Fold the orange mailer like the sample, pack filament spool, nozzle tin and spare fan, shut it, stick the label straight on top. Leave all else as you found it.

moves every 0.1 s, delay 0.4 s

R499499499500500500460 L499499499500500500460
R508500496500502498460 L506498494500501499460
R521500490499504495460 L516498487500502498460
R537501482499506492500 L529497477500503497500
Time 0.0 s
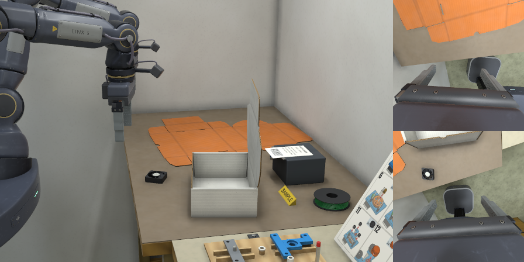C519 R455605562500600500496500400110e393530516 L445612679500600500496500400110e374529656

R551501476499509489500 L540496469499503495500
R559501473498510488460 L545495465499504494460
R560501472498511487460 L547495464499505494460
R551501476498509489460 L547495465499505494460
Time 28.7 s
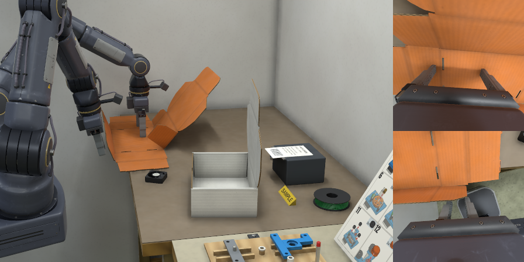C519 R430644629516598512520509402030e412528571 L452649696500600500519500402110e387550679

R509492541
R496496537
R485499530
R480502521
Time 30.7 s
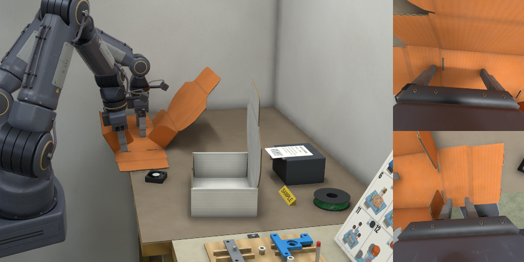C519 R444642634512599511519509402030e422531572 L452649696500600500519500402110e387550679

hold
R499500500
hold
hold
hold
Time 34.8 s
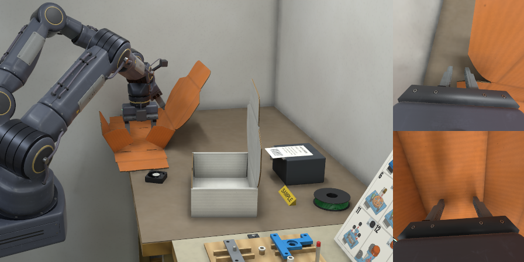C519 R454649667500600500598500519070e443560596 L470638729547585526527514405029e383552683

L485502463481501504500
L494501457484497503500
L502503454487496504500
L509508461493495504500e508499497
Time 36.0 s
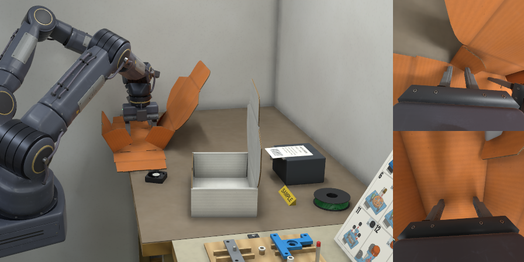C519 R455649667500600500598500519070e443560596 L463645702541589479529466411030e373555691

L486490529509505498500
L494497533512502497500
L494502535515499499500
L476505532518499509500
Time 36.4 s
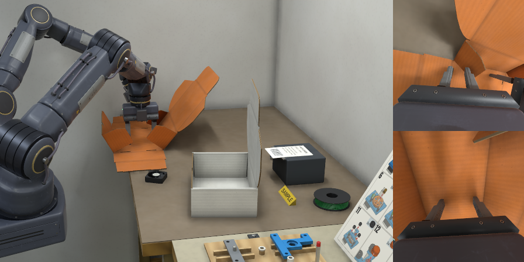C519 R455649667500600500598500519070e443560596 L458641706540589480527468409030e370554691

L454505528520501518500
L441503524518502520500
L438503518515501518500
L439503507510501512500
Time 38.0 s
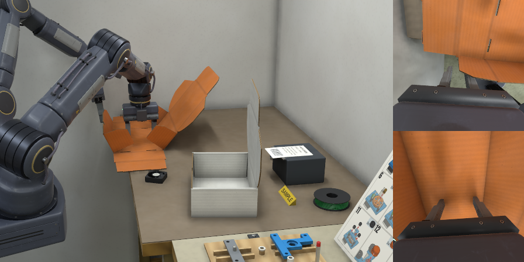C519 R455649667500600500598500519070e443560596 L418646718515599494518492402030e356543682

L504498464
L494503468
L489506475
L488507482
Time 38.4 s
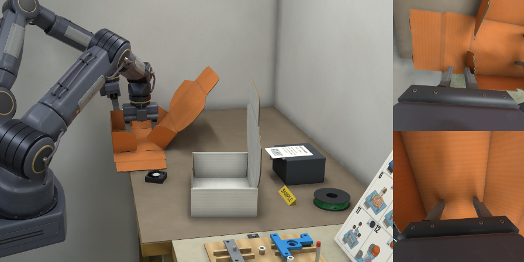C519 R455649667500600500598500519070e443560596 L431641709515599494518492402029e363543682

L490506488
L493504494
L498501499e498502504
L507494510
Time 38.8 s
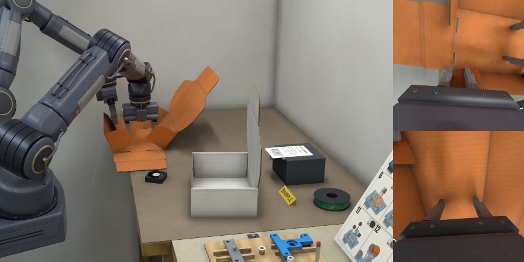C519 R455649667500600500598500519070e443560596 L429642697515599494518492402030e361539677

L513488520
L511489528
L504494532
L494500535
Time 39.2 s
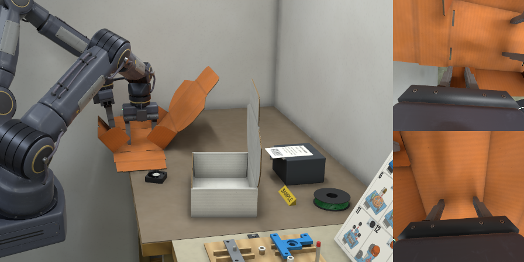C519 R455649667500600500598500519070e443560596 L427644696515599494518491402030e360538677

L487505532
L489504520
L496501506
hold
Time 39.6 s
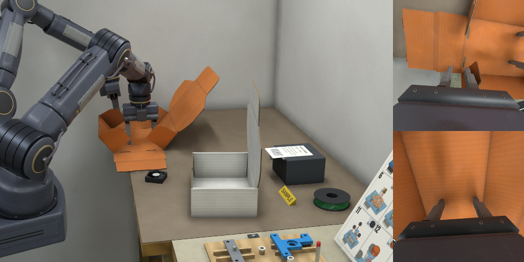C519 R455649667500600500598500519070e443560596 L431640708515599494518491402030e362541680

hold
hold
L505492501503507502500
L509484503507515503540
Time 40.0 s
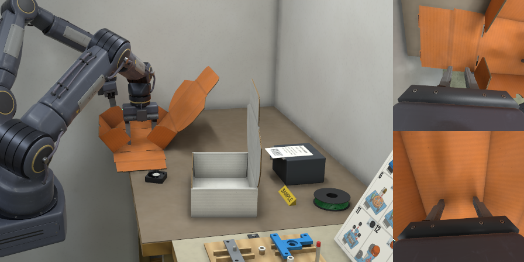C519 R455649667500600500598500519070e443560596 L427642716515599494518491402030e361544683

L513477502508523504540
L512474500507528504540
L513473497504532504540
L511474494502533505536
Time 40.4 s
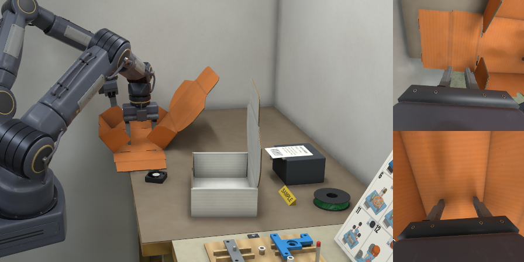C519 R455649667500600500598500519070e443560596 L429640716513599496511494401030e362544683

L510476492501533505500
L510477492501533504527
L511482491501533504500
L512488490500533504500
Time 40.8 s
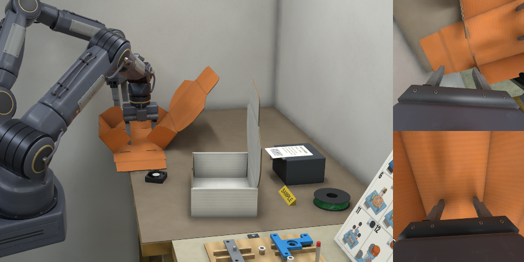C519 R455649667500600500598500519070e443560596 L434629716507600500470502405076e364543682

L514495489499533503500
L515500489499533503500
L516507488499533503500
R498505499 L514513489499530503500
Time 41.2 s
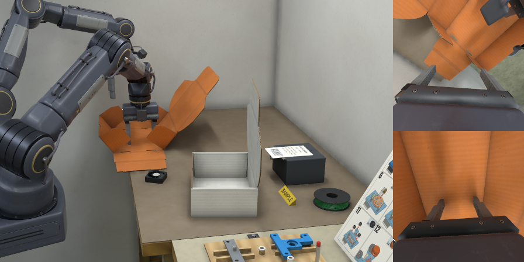C519 R455649667500600500598500519070e443560596 L439621713500600499428499431110e368544682

R497492498 L509519492499520502500
R496476497 L503521496500508500500e505511507
R496453496 L496513498500502500500
R495439493501501500460 L492506497500500501500
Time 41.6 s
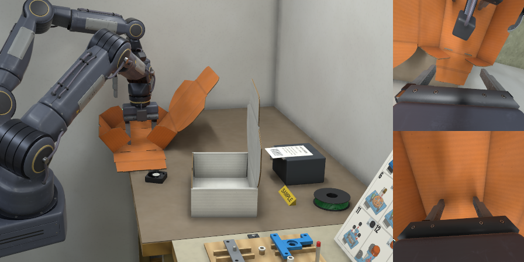C519 R455649667500600500598500519070e443560596 L445622708495600499404495472110e374548684

R495439485501505500460 L492505497499500503500
R494449474501512501460 L492506497
R492470458502522501500 L494508497500499499500
R491490443503530502460 L497510497501499495484
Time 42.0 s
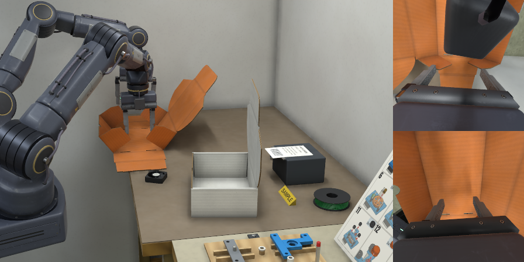C519 R453636666500600500598500519070e441556593 L446628708494600499401494485110e376552686

R492503438504534503460 L498510498
R494510441505535504463 L499510498499500500468
R495514444505535504500 L499511499
R496517445506536504500 L498510499500499500467
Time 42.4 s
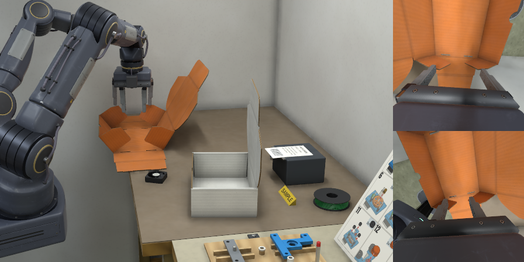C519 R450619653500600503600500496045e438542579 L444629707497600500401497485109e374550686

R496524451508536504500 L498509499
R497532457509535503500 L499508499500500500481
R498537460510534502500 L499508499
R499540463511534501500 L499507500500499500485
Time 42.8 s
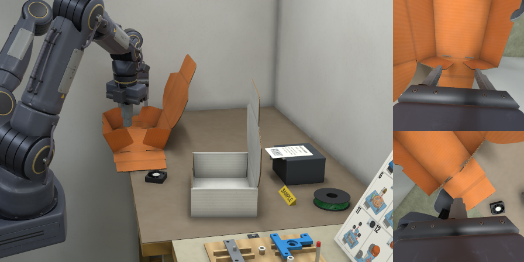C519 R448624628498599512584508447000e433530556 L444630707498600500401498485073e373550686

R500546472510530501500 L499508500
R501550482509525501500 L499507500500499499487
R502542496505514500500 L499509500
R502529505 L499507500500500499500
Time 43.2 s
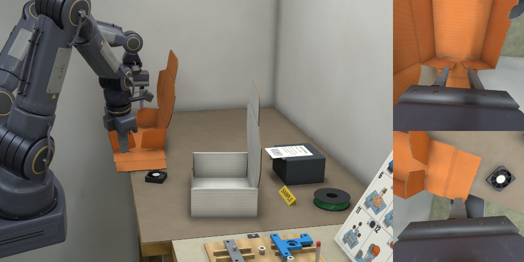C519 R448638610504597526547521414000e428526542 L444632707498600500401498485039e373551687

R501515506 L499506499500500499500
R501505502500500500500
hold
hold
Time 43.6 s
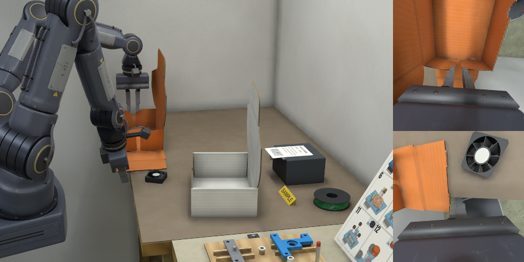C519 R448656605512594533520530407000e430529555 L444634707499600500401499485018e373551687

R499494505502500499500
R498487510504500498500
R498479510504499498500
R499472510504499499500
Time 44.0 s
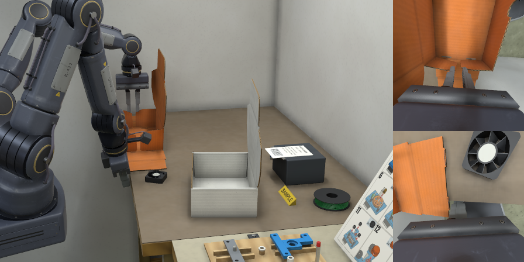C519 R449659606512594533520530407000e432531560 L445634707500600500401500485018e373551687

R498467511501500500500
R498463513497500501500
R496462517492501503500 L498506499
R495461520489501505500
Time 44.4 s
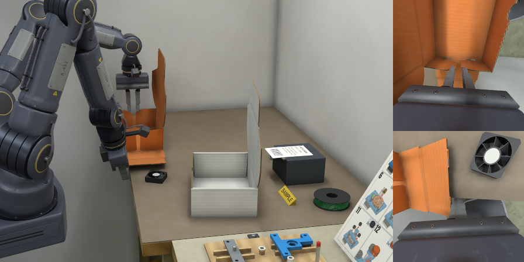C519 R448653608514592537521534408000e429529557 L445634707500600500401500485018e373551687

R494462526486501505500
R493465531485501506500
R491470537486501506500
R490475542487501505500
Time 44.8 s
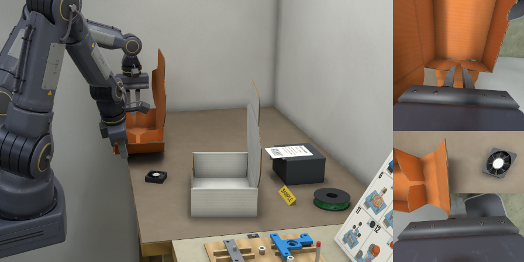C519 R447638614511595530519528406000e423525547 L445634707500600500401500485018e373551687

R490481545489500504500
R491487545492500503520
R495493534496500501500
R500497523499500499540
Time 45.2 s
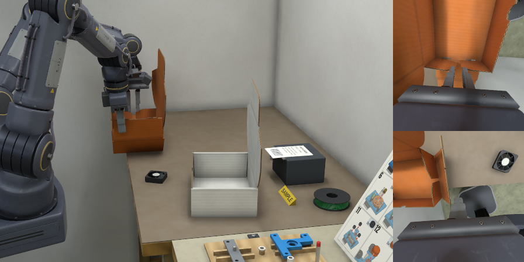C519 R444624628504599510516510402000e421526555 L445634707500600500401500485018e373551687

R503502516501500497500
R505507514501500495540
R506513511502500493500
R506518506502500491500
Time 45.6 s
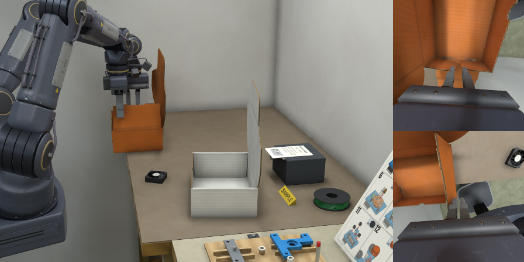C519 R442619644501600500515500401013e421532573 L445634707500600500401500485018e373551687

R506523502502500490500
R506527501502500490500
R508529498502500489500
R508530497502500488500
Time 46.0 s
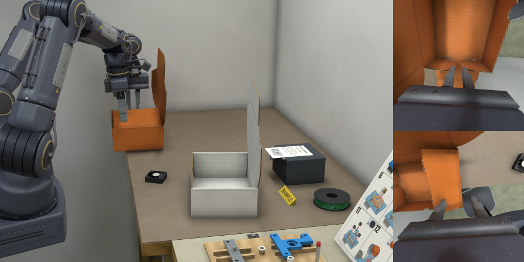C519 R444623649508600501515500401060e420534579 L445634707500600500401500485018e373551687

R507528495501501488500
R507527493501501489500
R505517494501500493500
R502506496
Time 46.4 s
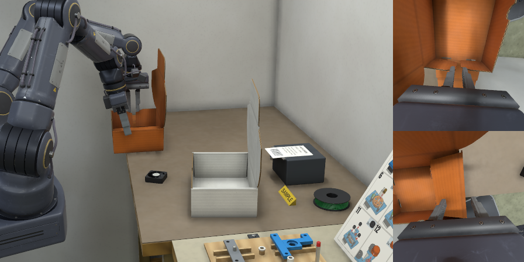C519 R446634650523597504516501401061e415536583 L445634707501600500401501485018e373551687

hold
hold
R514503500501500491469e491505509
R526505502502500484460
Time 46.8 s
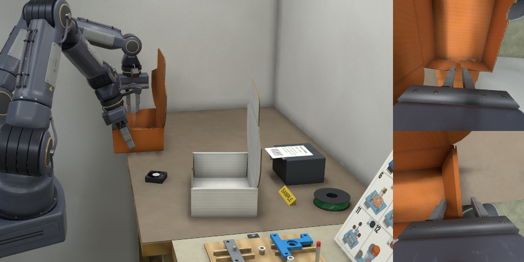C519 R449643648535593506516501401061e408538588 L445634707501600500401501485018e373551687

R520504502501500487460
R508501500501500495460
hold
R500499499500500500460
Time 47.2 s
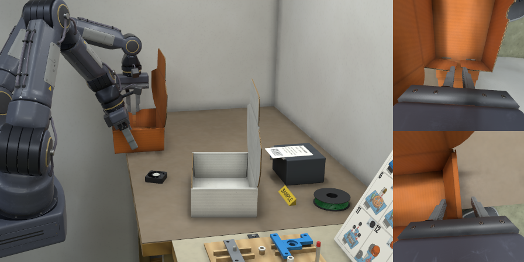C519 R452644649542590507516500401061e407538589 L445634707500600500401500485018e373551687

R500499498499500500472
hold
hold
hold
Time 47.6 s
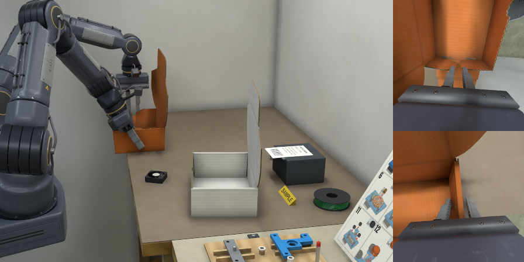C519 R456645650549587509516501401030e403541593 L445634707501600500401501485018e373551687

R498498502499500500495
R498497502
R498497502500501500500
hold
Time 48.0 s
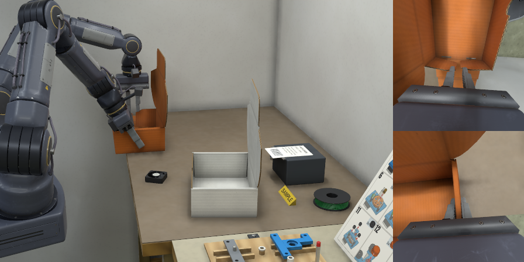C519 R456645649549587509516501401012e403540592 L445634707500600500401500485018e373551687

hold
hold
R499502502501500500500
R499506501501499500500
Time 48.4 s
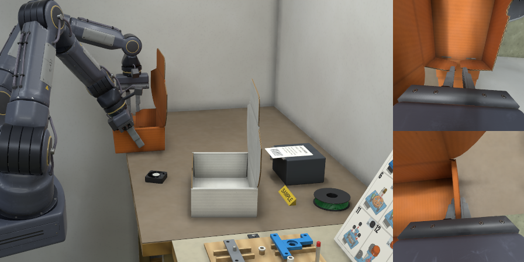C519 R456644649549587508516499401009e403540592 L445634707500600500401501485018e373551687

R499509501
R499512501
R499515501
R499516501 L498504499
L497494499499499501500
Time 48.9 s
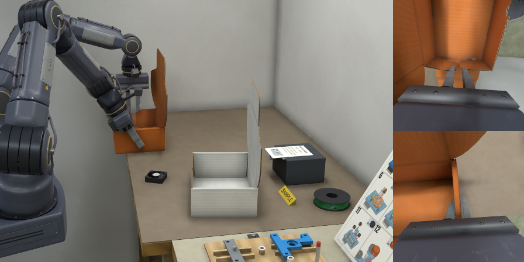C519 R456645649549587509517500402009e403540592 L445634707501600500401501485018e373551687

R499512501 L494484500499496501497
R499509501 L492479501498487501500
R499506499 L490482503496477501500
R500504493 L489490503495473501500
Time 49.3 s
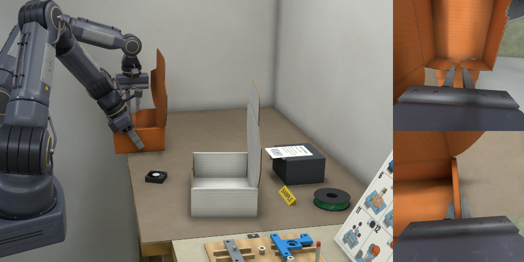C519 R456646649549587508518499402010e403541593 L445634707500600500401500485018e373551687

R501502484 L489494502495472501500
R504502468 L490497501495472501497
R506502459 L490499500495472501500
R507502454 L489502501495472501497
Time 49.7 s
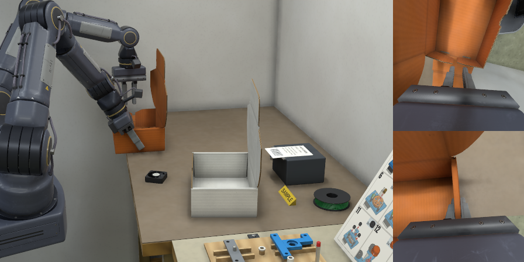C519 R456646649549587509518500402009e403541593 L441627708499600496407498463016e370548685

R507502455 L490506502495473501500
R507502454 L490513503493472500497
R507502457 L490518502492473499500
R505502464 L489523503492473499500
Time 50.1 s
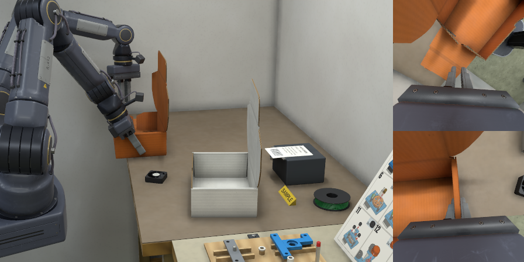C519 R458646636549587509517500402009e402537588 L437627709501599488430492429008e368547685

R503502474 L490525503492473499500
R502502485 L491527503492473499500
L492529502492474499500e492510511
R500502497 L495536498493478499500
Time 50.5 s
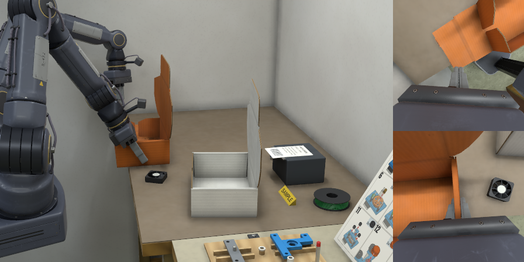C519 R461646619549587509517500402009e401533581 L432633711508598480463484408000e365547686

L499541494495484499500
L503534491498491500500
L504524491
L504511494
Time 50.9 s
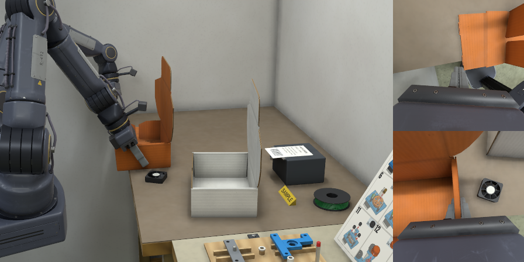C519 R462646614549587509517500402009e401531579 L429645712518595473500473404000e362550689

hold
hold
hold
hold
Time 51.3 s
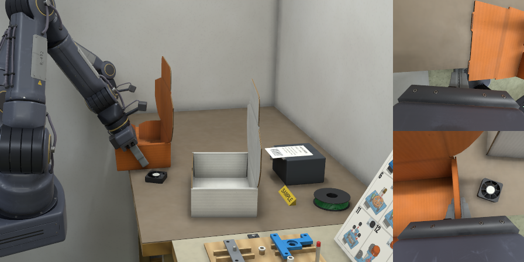C519 R462646614549587509517500401009e400531579 L430659709522594472511469405000e364555693

L500493493498501498500
L501487488497501497500
L501479488497501497500
L502473488497501498500
L502468487500500500500
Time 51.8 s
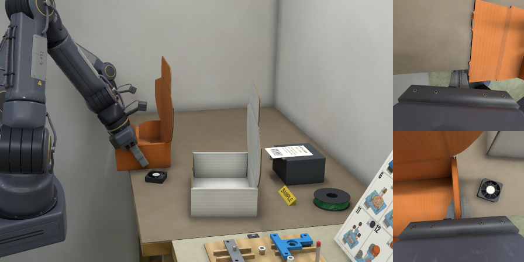C519 R462646614549587509517500401009e400531579 L430659709522594472511469405000e364556694

L503464485503500503500
L503461481506500506500
L503461477509499508500
L502462472512498509500
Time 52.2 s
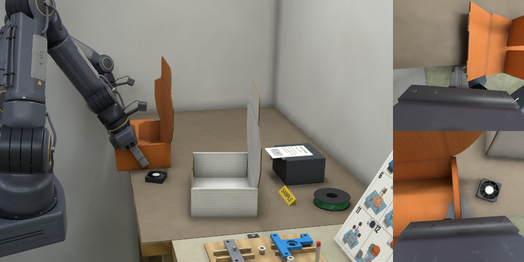C519 R462646614549587508517499402009e401531579 L431649705525592469509466407000e361552691

L503465466512499510500
L505469459511499510500
L506475454511499509500
L506482452509500507500
